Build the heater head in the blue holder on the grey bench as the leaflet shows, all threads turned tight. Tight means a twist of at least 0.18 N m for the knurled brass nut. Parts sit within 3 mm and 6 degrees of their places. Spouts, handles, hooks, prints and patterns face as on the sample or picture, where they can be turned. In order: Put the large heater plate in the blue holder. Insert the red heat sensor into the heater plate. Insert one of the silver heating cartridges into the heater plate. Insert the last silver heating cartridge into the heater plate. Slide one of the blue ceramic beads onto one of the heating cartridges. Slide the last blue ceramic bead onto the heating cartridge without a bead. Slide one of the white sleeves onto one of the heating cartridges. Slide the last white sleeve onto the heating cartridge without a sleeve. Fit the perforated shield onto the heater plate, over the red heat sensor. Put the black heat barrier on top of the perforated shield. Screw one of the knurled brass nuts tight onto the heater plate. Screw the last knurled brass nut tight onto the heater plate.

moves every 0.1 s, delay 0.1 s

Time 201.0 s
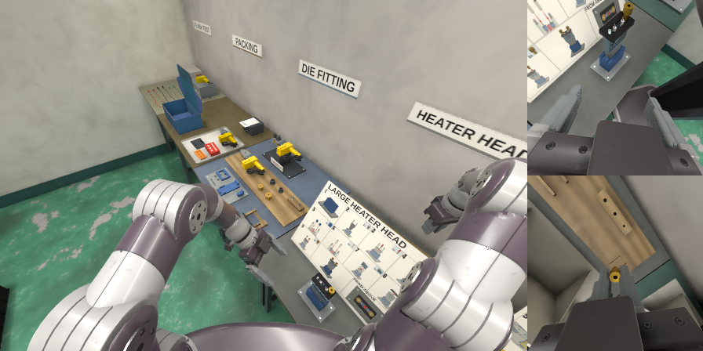C543 R628647343507599513598490518016e581554293 L510668323563572470456500410094e463570303

R485477495500482497500
R485478494500483497500
R484480494500483497500
R482481494500482497500
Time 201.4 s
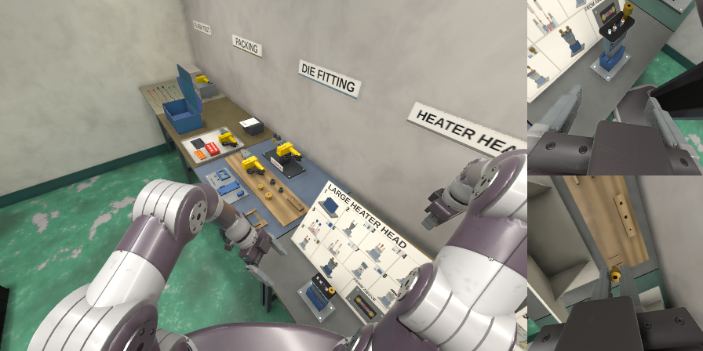C543 R623639342509598515590486541016e575549289 L510668323562572470456500410094e463570303

R481481494500482497500
R479483493499482497500
R478486492499482498500
R477489492499482498500
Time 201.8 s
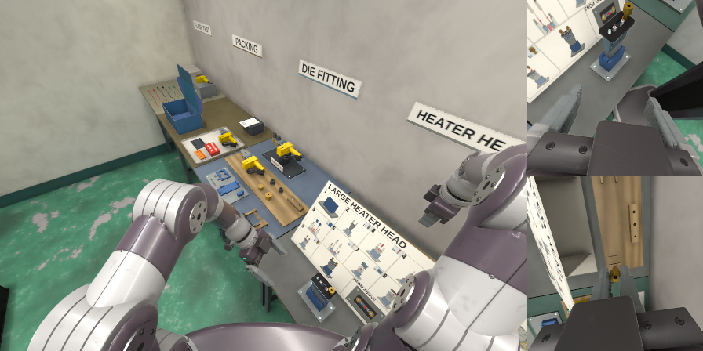C543 R613631339509598518572481567016e566543281 L510668323562572470456500410094e463570303

R476491491498482498500
R475494491498482498500
R474497491498482498500
R474499491498482499500
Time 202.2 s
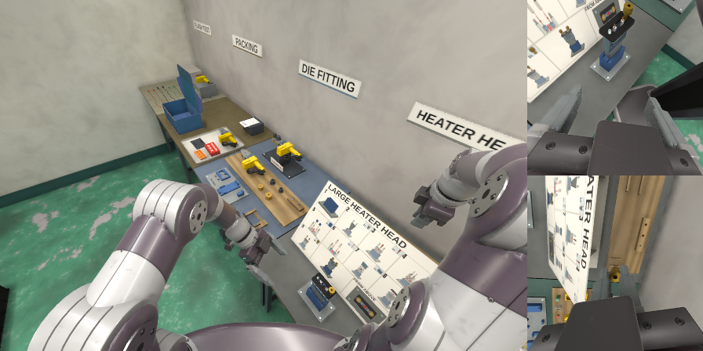C543 R603628336508598518550480585016e559540276 L510668323562572470456500410094e463570303

R475501491497482499500
R475503491497482499500
R475506491497482500500
R476508491497483500500
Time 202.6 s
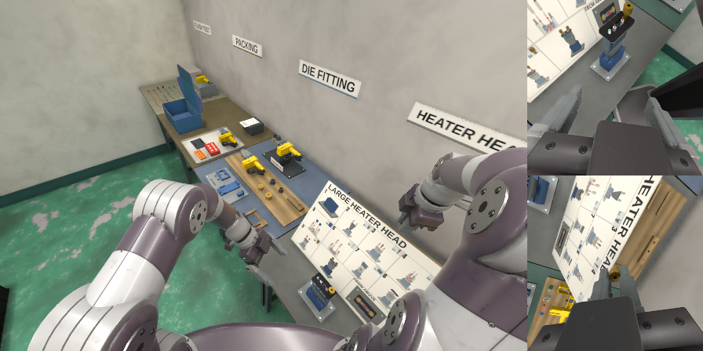C543 R591629332506599516524484596016e555539272 L510668323563572470456500410094e463570303

R476508491496482500500
R476509491496482501500
R477510491496482501500
R477511491496482501500
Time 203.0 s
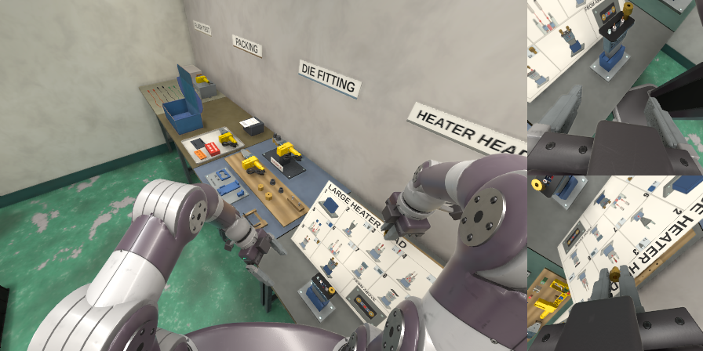C543 R581633329502599511496489599016e553538271 L510668323563572470456500410094e464570303

R477511491496482502500
R478510491496483502500
R478510491497482501500
R478511491497482501500
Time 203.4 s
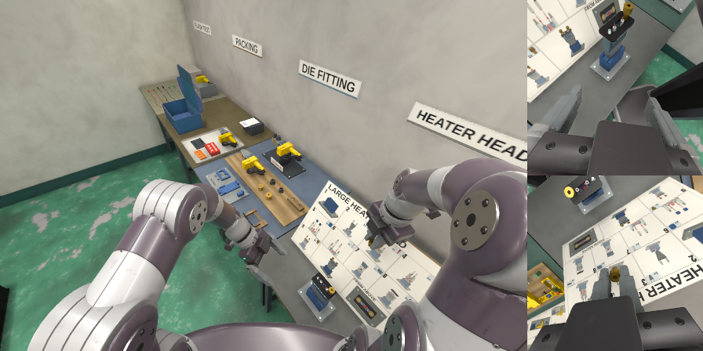C543 R571639325498600505469495595016e551539271 L510668323563572470456500410094e464570303

R477511491497482501500
R477511492498482501500
R478511492499482501500
R478512492499482501500
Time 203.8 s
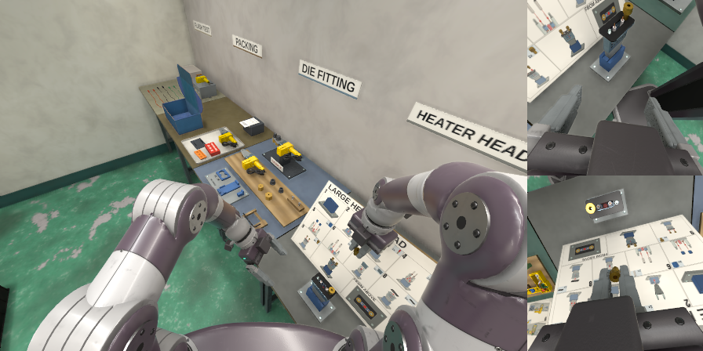C543 R561644322497600500444498583016e550539273 L510668323563572470456500410094e464570303

R478512492499482501500
R478512492500482501500
R479513492500482501500
R479513492500482501500
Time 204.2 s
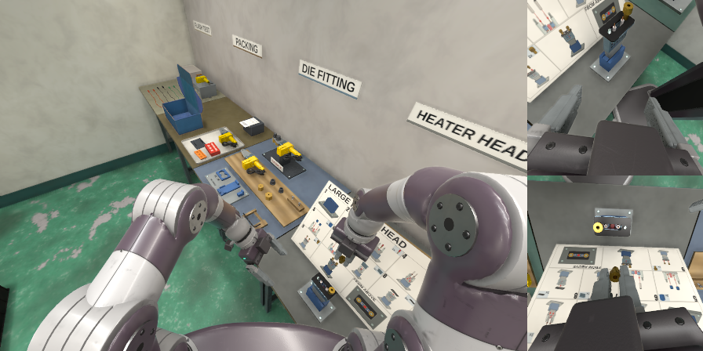C543 R552650319497600498423499563016e548540275 L510668323563572470456500410094e464570303

R480514493500482501500
R481515493500482501500
R484515494501483501500
R487515495501485501500
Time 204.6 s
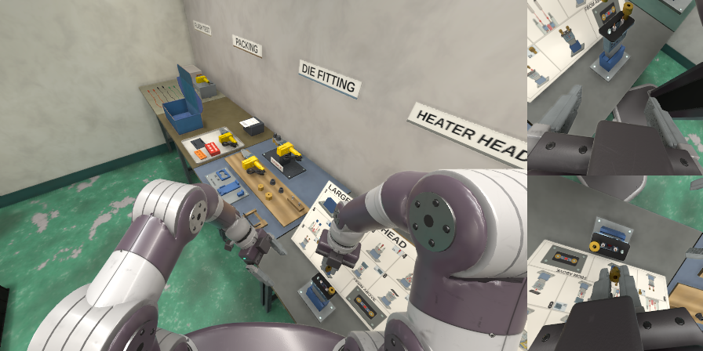C543 R543657316497600497408499539016e546542279 L510668323563572470456500410094e464570303

R492512497500490501500
R496508498500494500500
R498504499
hold
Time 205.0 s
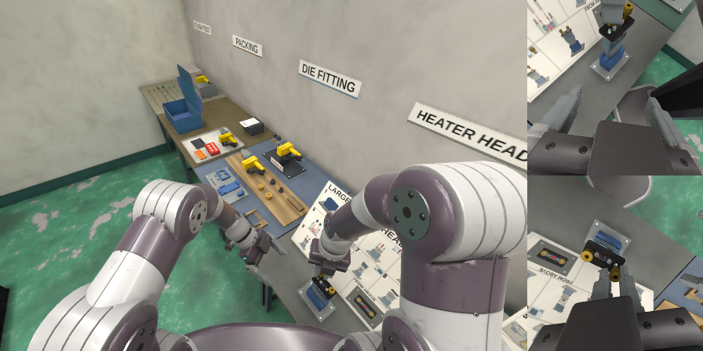C543 R540662315497600497404498526016e545544282 L510668323563572470456500410094e464570303

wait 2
R500499499
R500501499
R500504500500500501500
R500506500
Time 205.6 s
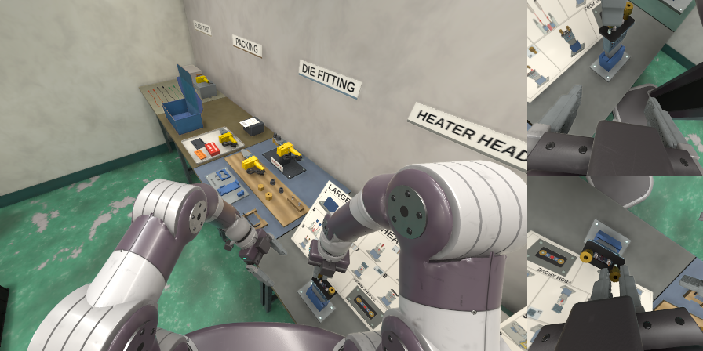C543 R540663315497600497403498526016e545544284 L510668323563572470456500410094e464570303

R500505500
R499503499
R499502499
hold
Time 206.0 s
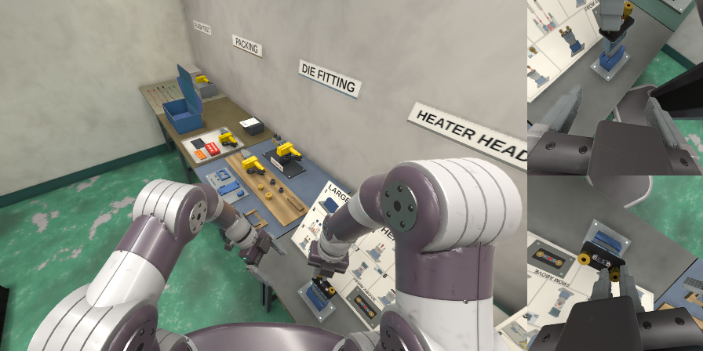C543 R540665315497600497403498526016e544545286 L510668323563572470456500410094e464570303

hold
R500502499500500500510
hold
hold
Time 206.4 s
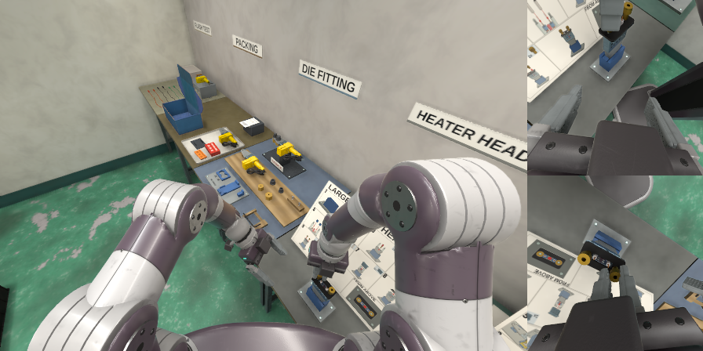C543 R540665315497600496403498526026e544545286 L510668323563572470456500410094e464570303

R500499499
hold
R500498499502500500500
R500498499503500500500
